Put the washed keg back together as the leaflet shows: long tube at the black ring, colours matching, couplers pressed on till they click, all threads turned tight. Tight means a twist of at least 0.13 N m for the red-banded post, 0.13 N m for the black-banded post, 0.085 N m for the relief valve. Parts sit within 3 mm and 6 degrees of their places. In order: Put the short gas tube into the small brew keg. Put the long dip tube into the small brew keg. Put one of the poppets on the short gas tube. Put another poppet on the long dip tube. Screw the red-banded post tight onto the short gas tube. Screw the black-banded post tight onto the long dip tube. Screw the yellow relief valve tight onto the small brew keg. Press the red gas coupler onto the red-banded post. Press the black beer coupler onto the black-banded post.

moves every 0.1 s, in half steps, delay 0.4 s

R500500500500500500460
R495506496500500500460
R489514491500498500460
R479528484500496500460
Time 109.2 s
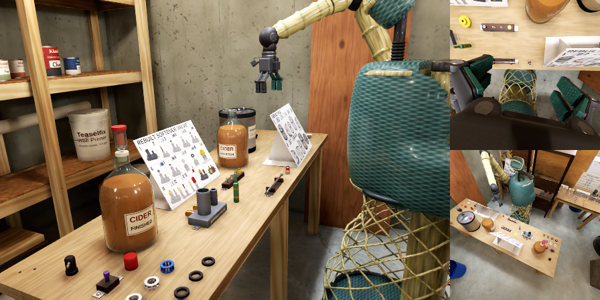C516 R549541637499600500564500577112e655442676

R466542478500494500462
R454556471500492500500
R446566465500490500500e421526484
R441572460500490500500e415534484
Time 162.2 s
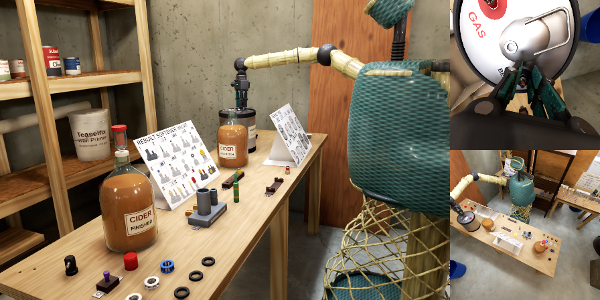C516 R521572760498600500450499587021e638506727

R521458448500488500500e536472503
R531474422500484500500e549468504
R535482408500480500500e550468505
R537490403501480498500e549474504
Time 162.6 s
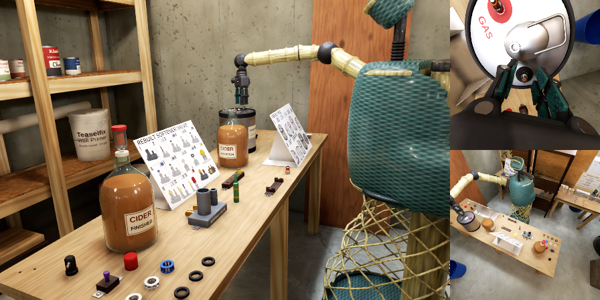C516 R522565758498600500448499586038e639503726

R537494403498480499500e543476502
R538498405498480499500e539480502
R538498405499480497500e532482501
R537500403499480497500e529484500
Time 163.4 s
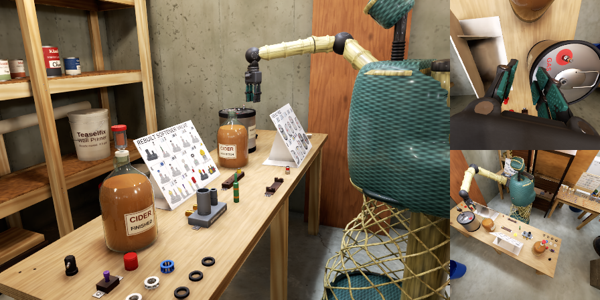C516 R536559723498600501428498569038e657491727

R537500403498480499500e510486493
R537500403499480497500e506486492
R537498403499480497500e500486491
R537500403498480499500e498484490
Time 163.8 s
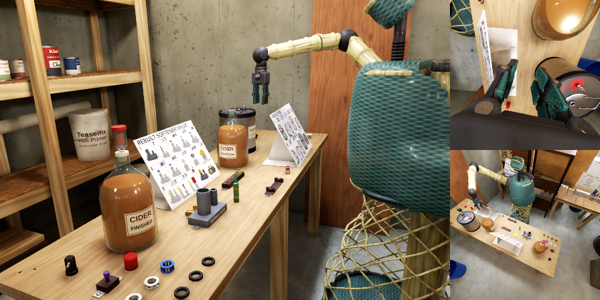C516 R546559699498600501417498556038e663488727

R536502404498480499500e494484489
R536502404498480499500e491486487
R536508404498480499500e485486485
R536516404499480497500e478488486
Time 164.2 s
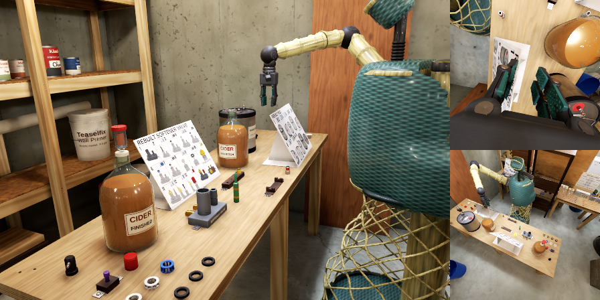C516 R553559680498600501410498545038e665484725

R535532408499480497500e470494489
R531548417498480499500e463500490
R527566431498480499500e457510494
R523582444498480499500e451522498
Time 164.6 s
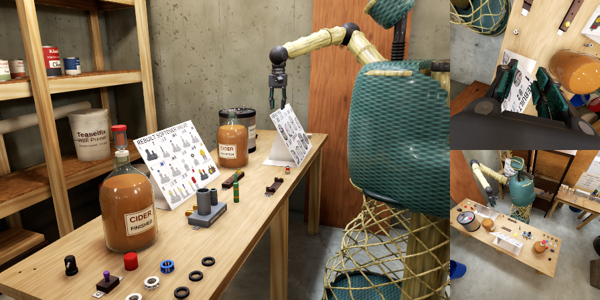C516 R563561657498600501404498528038e663480722

R515592463498480499500e450532504
R508596477498480499500e450540508
R504600486498480499500e451546511
R503602493498480499500e454550510
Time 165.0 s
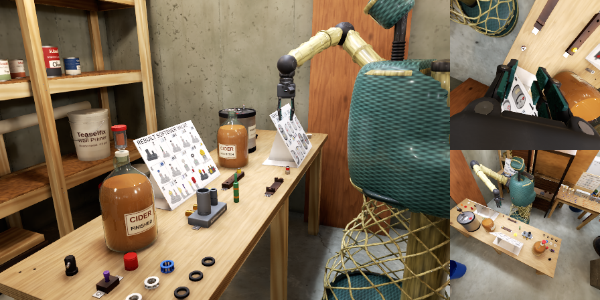C516 R569573640499600501401499513038e655480719

R501600498500480500500e456552511
R500594500499482502500e457550507
R500582500499484502500e464544506
R501568498500488500500e470538504
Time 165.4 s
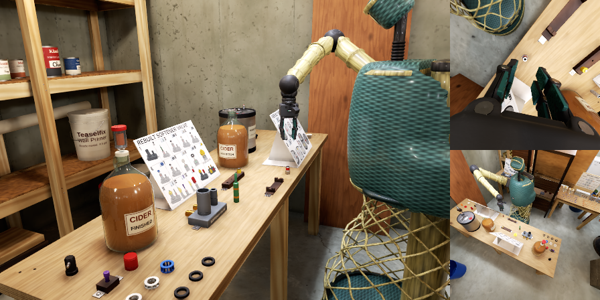C516 R571595636500600500400500498038e643488720

R501548498500494500500e478528501
R500530500e487516501
R500514500e495510502
Re500502500
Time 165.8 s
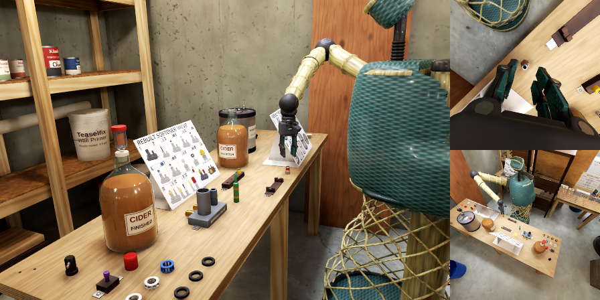C516 R571615635500600500401500485038e634499721

hold
hold
R499516502
R498534505502498501500
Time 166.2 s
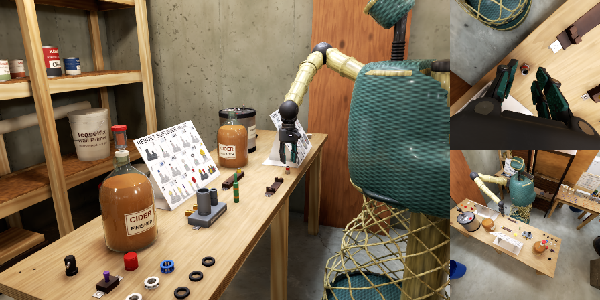C516 R571621635500600500401500483038e630504722

R498536504e484522502
R500530500500500500500
R500522500
R500514500
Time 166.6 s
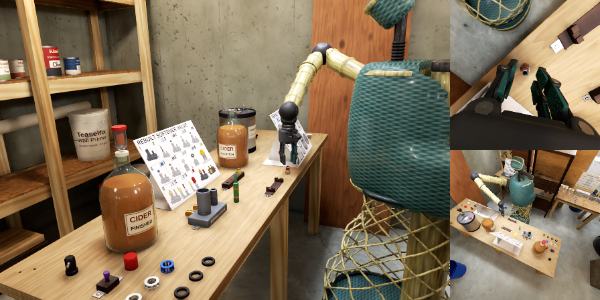C516 R571622636500600500401500483038e630504722

R500510500
R500506500
hold
R501500498
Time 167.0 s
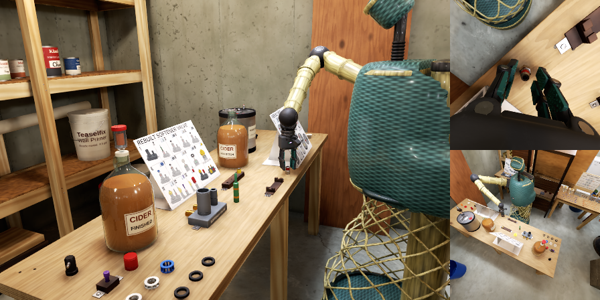C516 R571629636500600500402500483038e627508722

R501500498500500500471
hold
hold
hold
hold
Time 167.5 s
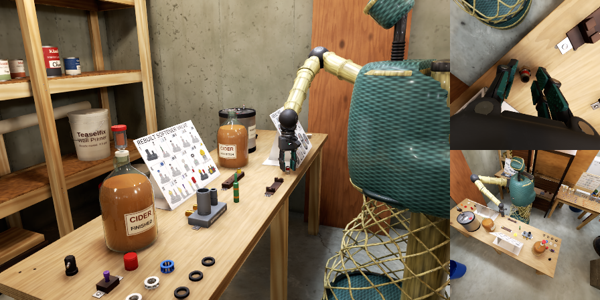C516 R571631636500600500402500483038e626509722

hold
R500496500
R500488500
R500480500
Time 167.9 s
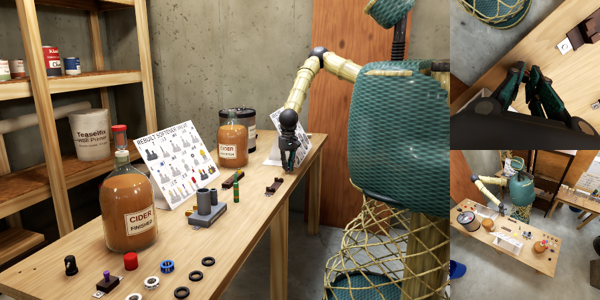C516 R571631636500600500402500483013e626509722

R500472500e513488501
R498476499e510490502
R500488500e504496500
hold
hold
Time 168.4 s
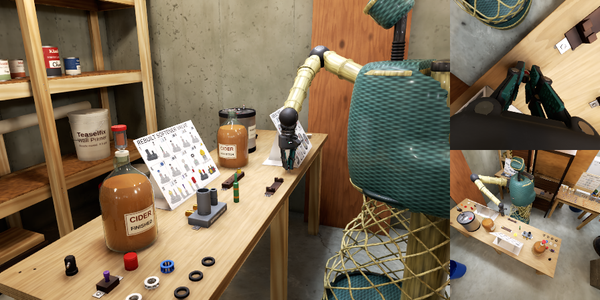C516 R571628636500600500402500483013e627507722

hold
R498488499
R498474499500498500500
R501454498500492500500
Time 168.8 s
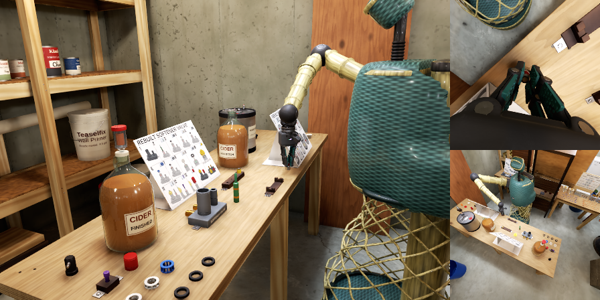C516 R571625636500600500402500483013e629506722

R501436498500486500500e530472502
R499418502501484498500e538466504
R498406504501482498500e543460502
R495400506500478500500e548460502
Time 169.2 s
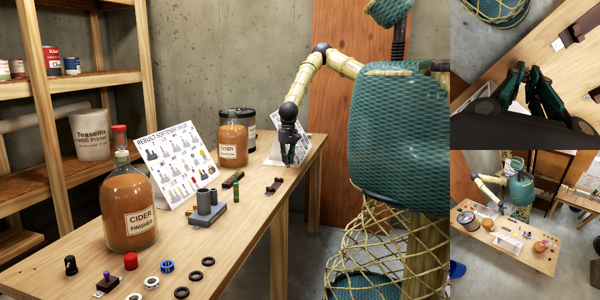C516 R571621636500600500402500481013e630504722

R491400511500478500500e548466502
R487402520499480497500e545472503
R481404529499480497500e543478506
R475408537500478500500e539486506
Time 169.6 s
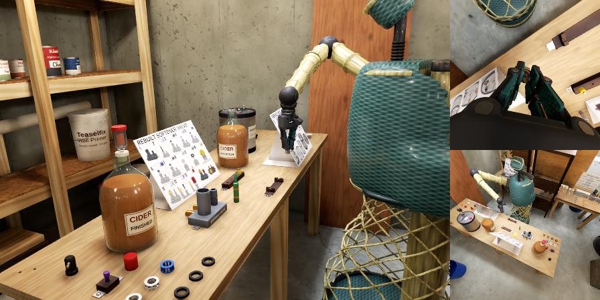C516 R570602637500600501405500468013e638496722

R471414546500478500500e534492507
R465420552500478500500e527498508
R460426559500478500500e521500507
R457434566501480498500e513502506
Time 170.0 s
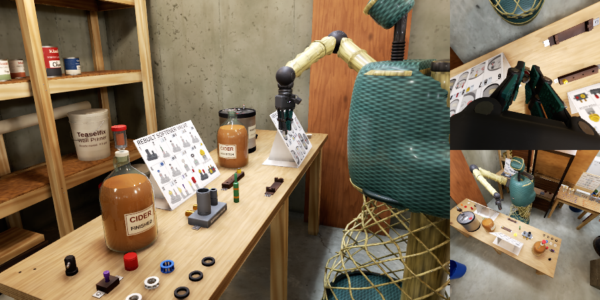C516 R567580642500600500412500453013e648489723

R453440571503480499500e506504505
R452446573502478501500e502508505
R451452575502478501500e498508504
R450458578502480501500e492510503
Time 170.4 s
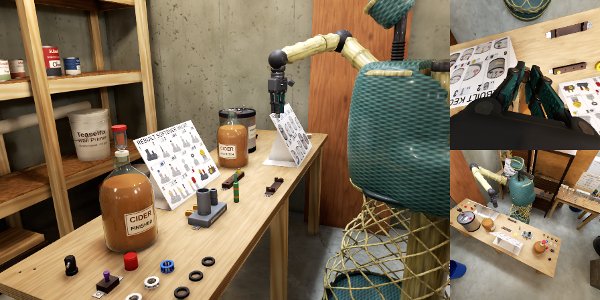C516 R561565652500600499420499440013e655489725

R449462580502480501500e488512503
R446470581502478501500e481514503
R445478583502478501500e478516501
R444486585502480501500e474516499
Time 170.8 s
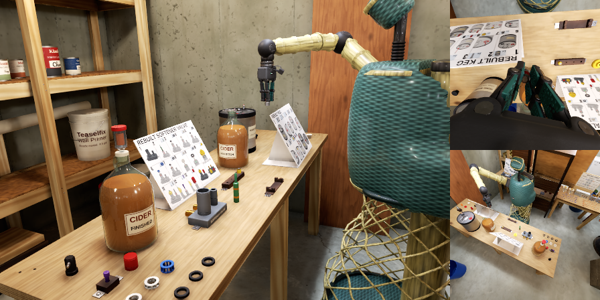C516 R550552669500600500431500428013e656490726

R444494587502480501500e470520499
R444502587502478501500e465524500
R444510587502478501500e463526499
R444516587502480501500e462526496
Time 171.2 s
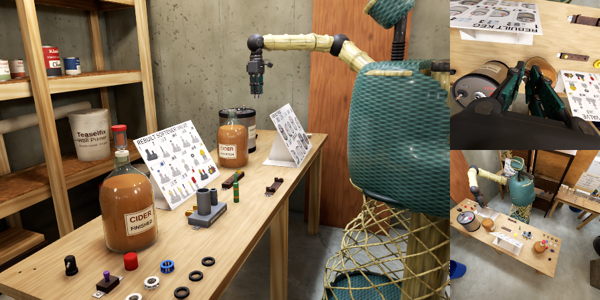C516 R539545687500600500443500417013e652494727

R445524583502480501500e459528495
R448530582502480501500e456534496
R450536576502480501500
R460542561504482502500
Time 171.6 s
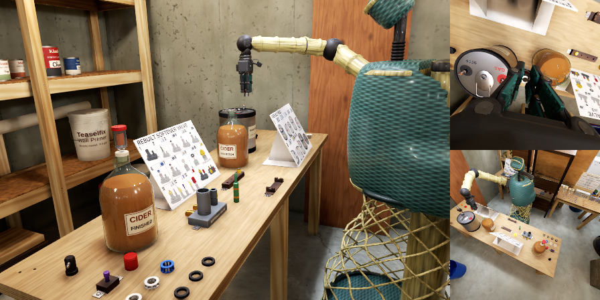C516 R525545709501600499460500409013e644499727

R470546542504486502500
R486540522502492501500
R495530506502496501500
R498516499
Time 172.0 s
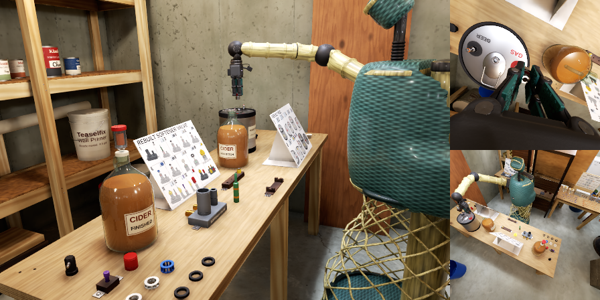C516 R515550725501600499472499404013e634506725

hold
hold
R501500498
hold
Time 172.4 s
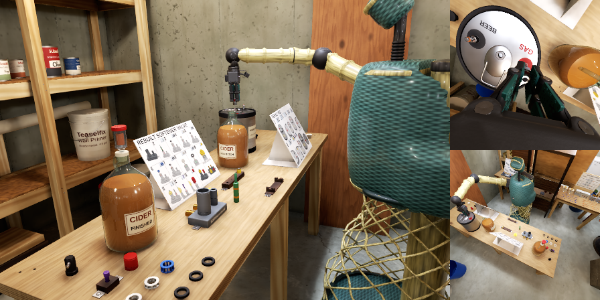C516 R511559731501600500480500402013e631510725

R497506501499500502500e500512504
R494514499
R496518500
R498512499
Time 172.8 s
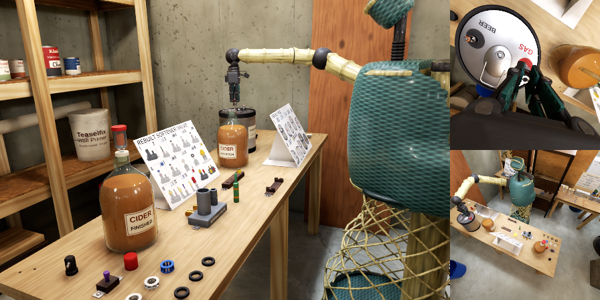C516 R511559730500600500480501402013e631510725

R501512498
R501516498
R500518500
R500518500
